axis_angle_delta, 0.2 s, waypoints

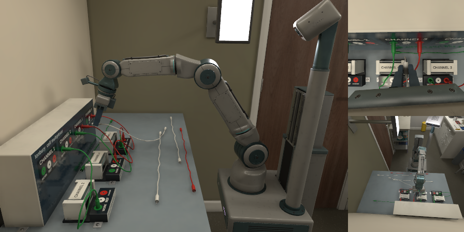R 693 39 190, 34 6 -94, 17 -99 0, 11. Base. Camera 344 945 530, 4 -95 -32, -100 -5 2

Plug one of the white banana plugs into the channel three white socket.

position: 2.3 0.2 -1.8; rotation: -0.01 -0.07 -1.00 3.9; gripper: 0.0
base: 0.0 0.0 0.0
